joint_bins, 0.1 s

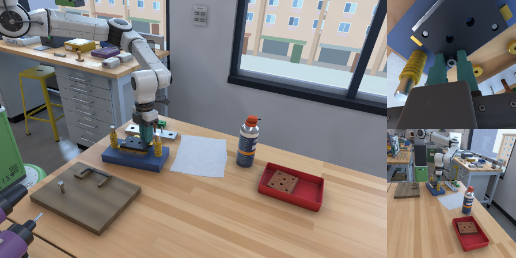R joints -57 80 106 91 -80 -74 76, 796 75 89, 0 0 -100, -93 38 0, 18. Torso joints 594. Base. Camera 1281 -687 667, -31 80 -51, 92 38 4

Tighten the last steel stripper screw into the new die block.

127 125 125 128 130 125 83 50 128 128 128 128
